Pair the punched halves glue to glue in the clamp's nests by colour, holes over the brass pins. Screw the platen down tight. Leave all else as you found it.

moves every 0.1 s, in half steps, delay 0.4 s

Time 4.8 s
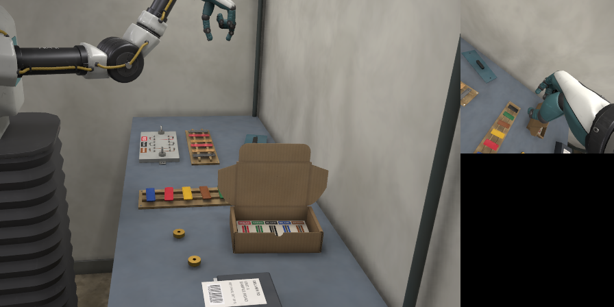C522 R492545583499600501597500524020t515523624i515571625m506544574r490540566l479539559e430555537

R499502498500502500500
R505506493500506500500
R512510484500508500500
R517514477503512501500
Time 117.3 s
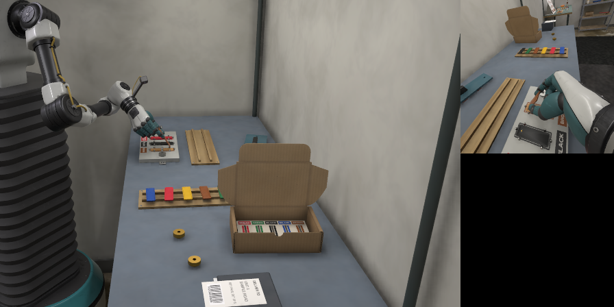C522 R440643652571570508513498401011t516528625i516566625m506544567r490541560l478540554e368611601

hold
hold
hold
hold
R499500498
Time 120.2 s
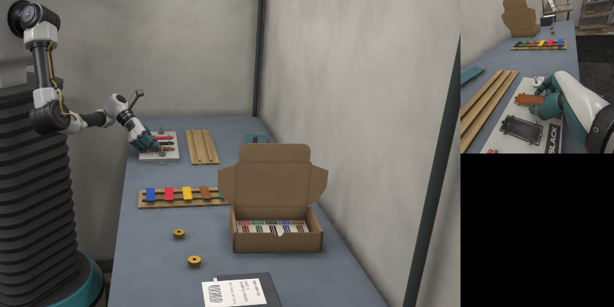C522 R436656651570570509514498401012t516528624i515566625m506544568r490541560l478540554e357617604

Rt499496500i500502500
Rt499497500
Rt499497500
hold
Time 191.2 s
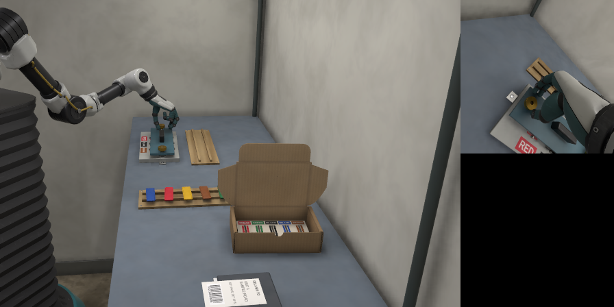C522 R435650700499600499594501534036t510518625i524569625m506569624r490543561l479540556e365613627

R556508478m499489498r500499501
R527500549500498500500i499495500m500498500r500499501
R485502584i500499500
R448502558r500499501
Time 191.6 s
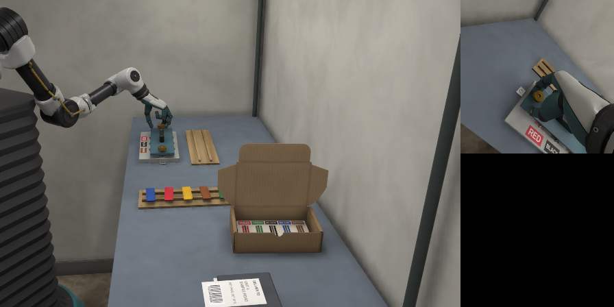C522 R432650692500600500594500535036t516524624i526578626m506573626r490543563l478539559e364619617

R441498509t510507500m500501500r500499501
R474502441500498500500t504504500l501500501
R519500410t501501500r500499501
R553506430m498490498
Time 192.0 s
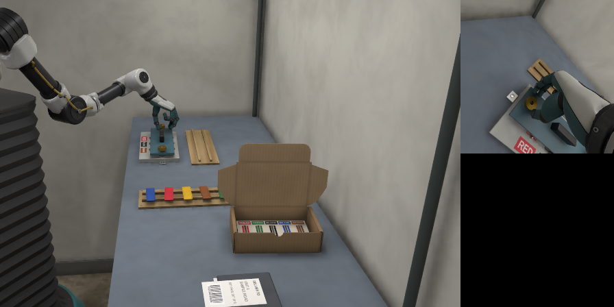C522 R435650700499600499593501536037t509518625i524570626m506569625r490541564l478539559e365613627

R557508480m499489497
R525502550500500500500i499494499m500498499
R484502582500498500500i500499500
R447500557
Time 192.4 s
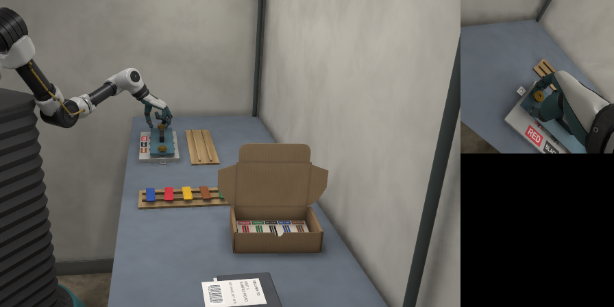C522 R431649694500600501593499538039t516524625i526577626m507578627r490540565l479539560e362618619

R440498508t509508500
R476504440t503504500
R522502411502498499500t500501500
R556506428
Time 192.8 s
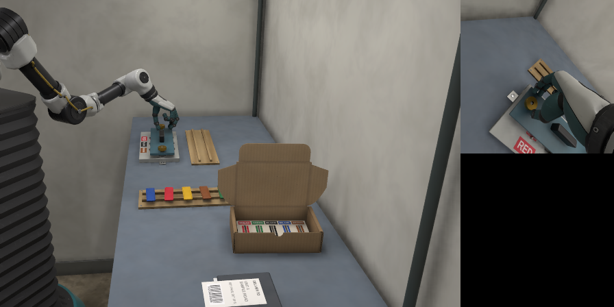C522 R435651700499600499592501538036t510518625i524569625m506569625r490540566l479539560e365613626

R557508480m499489498
R525502550499500503500i498494499m500498500
R480502584i499499500
R445500558500498500500
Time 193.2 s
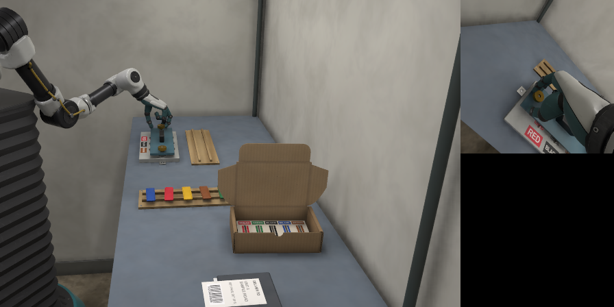C522 R431650694501600501592499539038t516524625i526577626m507578627r490540566l479539560e362619619

R440498508t510507500m500501500
R478502439t503504499
R523500410t501501500
R557506430498500501500t499500500
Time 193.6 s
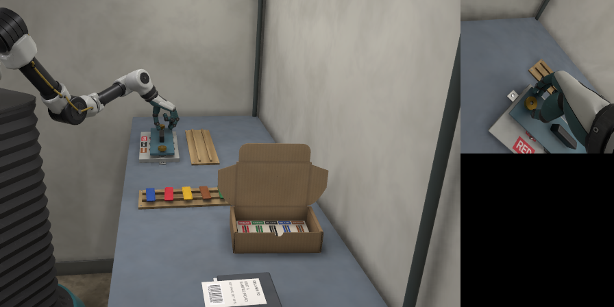C522 R435651700499600499592502540036t509518625i523569626m506569625r490540566l479539560e365613626

R558508482498498501500m499489497
R524502551i499495499m500498500
R479500582
R444500556
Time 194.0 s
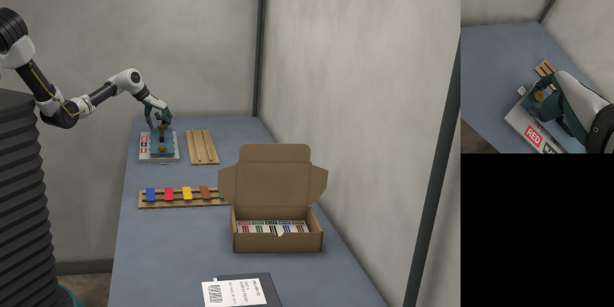C522 R431650694500600501591500541039t516524624i526578627m507578627r490540566l479539560e363619618

R441498505502498499500t509507500i501501500
R479504441
R524502411t501501500
R558506431498500501500
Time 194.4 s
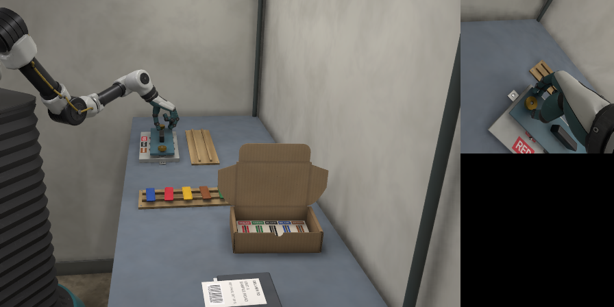C522 R435651700499600500591501542037t509518625i523569625m506569625r490540566l479539560e365614625

R562506475i497492499m498489497
R543500508m499498499
hold
hold
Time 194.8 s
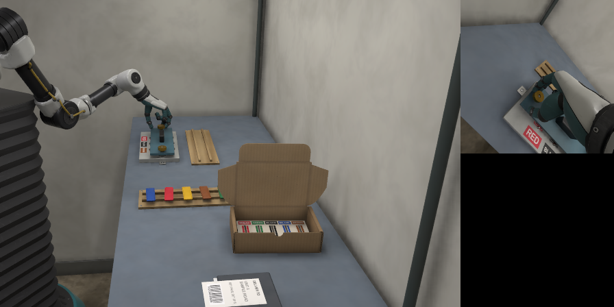C522 R431650694500600501590499543039t515524624i526577626m508578627r490540566l479539560e363619618

Ri500501500m501501501
hold
R492502518
R472502561500498500500
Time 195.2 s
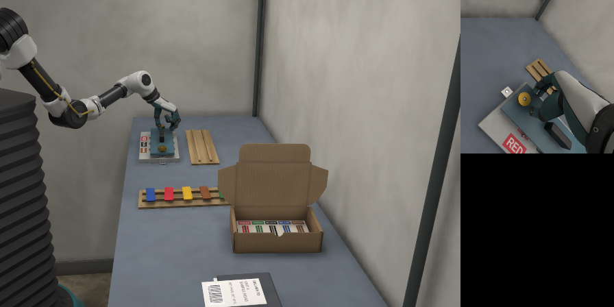C522 R440651692499600500590501543030t515524625i523569625m506569625r490540566l479539560e369617617

R451500568
R435500531
R459502470t506507499
R503504418500498500500t501502500
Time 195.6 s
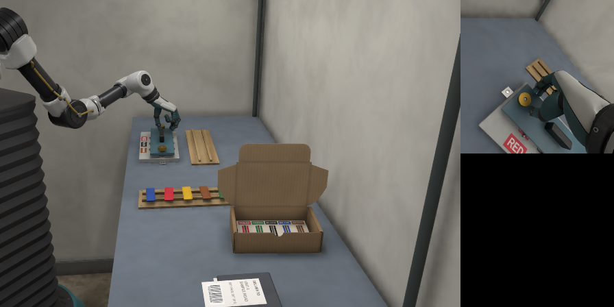C522 R438651694500600500590500543032t513523625i523570625m507570626r490540566l479539560e368615621

R546502418m499497499
R564506455i500499500m497487497
R542504518499500503500i498490499
R498500574i500497500m500499500
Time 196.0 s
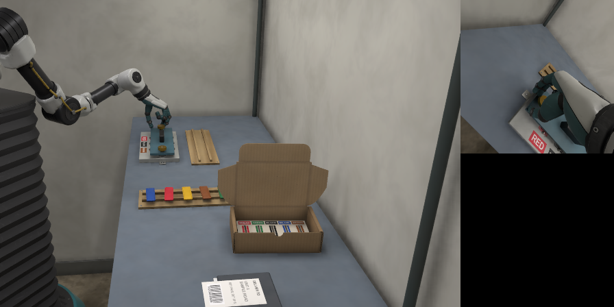C522 R429651700500600500590500544033t515523624i523570625m508573626r490540566l479539560e361617623

R455502572m500501500
R435500531502498499500i500501500
R461502467t506506499
R507502416t501501500
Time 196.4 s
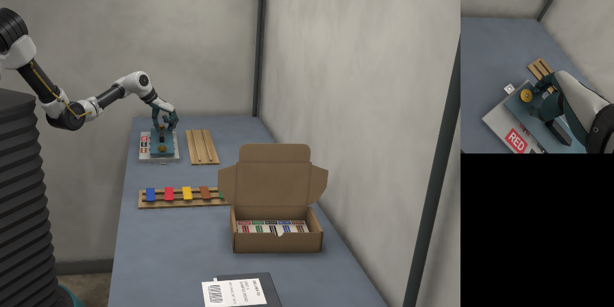C522 R438651694499600500589501545030t514524625i523570625m506569625r490540566l479539560e368615621

R549502418
R565506457498500501500i500499500m497487497
R542506518i498491499m499495499
R497500573500498500500m500499500
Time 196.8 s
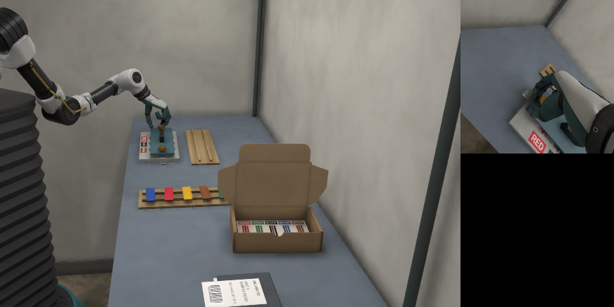C522 R428651700500600500589500546032t515524625i523570625m507573626r490540566l479539560e361617622

R453502572i500499500
R434500529t507503500
R460500469t507507499i500501500m500501500
R507502418501500502500t502502499
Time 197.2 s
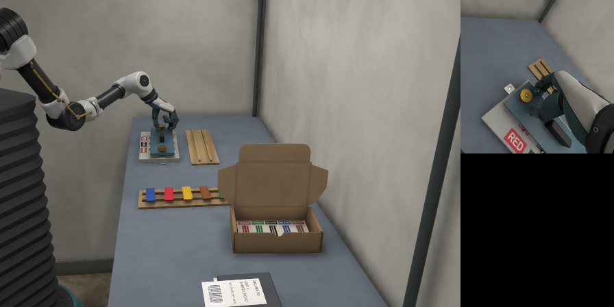C522 R439651692500600500588500547031t515523625i524570625m506569625r490540566l479539560e369617617

R549502418t500501500
R567506456498500501500t499499500m497487497
R544506517498500501500i497490499
R497500573i499497500m500498500
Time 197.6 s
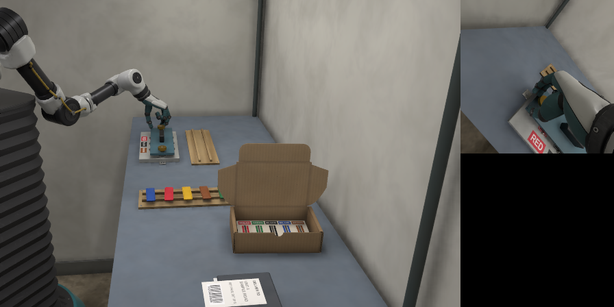C522 R428651700500600500588500548033t515523625i524570625m507573626r490540566l479539560e361617622

R452500570500498500500i500499500m500500501
R431500529
R460500469t509507500m500501500
R509502417500500500500t502502500
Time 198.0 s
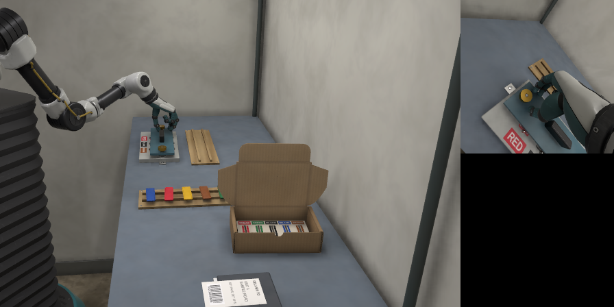C522 R438651692499600500587501549031t515524624i523570625m506569625r490540566l479539560e369617617

R539502426
R532506480m498487497
R515504519t499504500i497494499m500501499
Rm500506500
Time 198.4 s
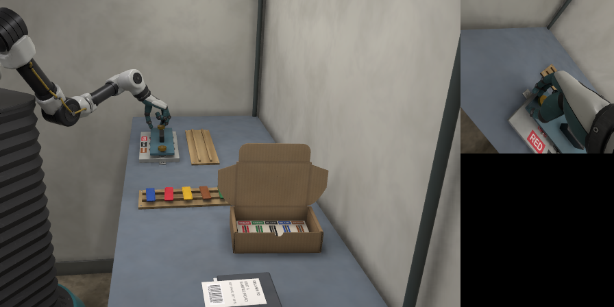C522 R428651699500600501587500550033t515523624i523569625m507573626r490540566l479539560e362617621

Rt500504500
Rt500503500
R503502496t500504500
Rt501500500i500499500m500499500
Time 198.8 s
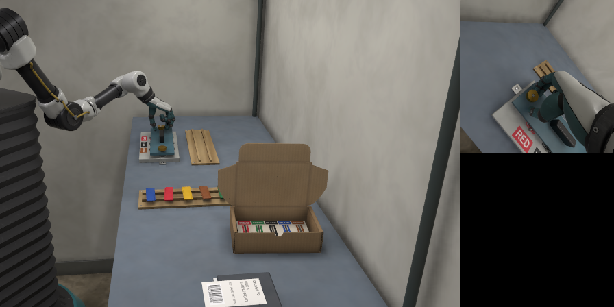C522 R434651695499600500587501550032t515525624i524572626m506573625r490540566l479539560e366617619

Rt501508498i499495499m500495499r500500499l500500499
Rt502520493i499489497m500490497r500500497l500500497
Rt503531487i498484496m500485495
Rt504532486i498486496m500488496r500500497
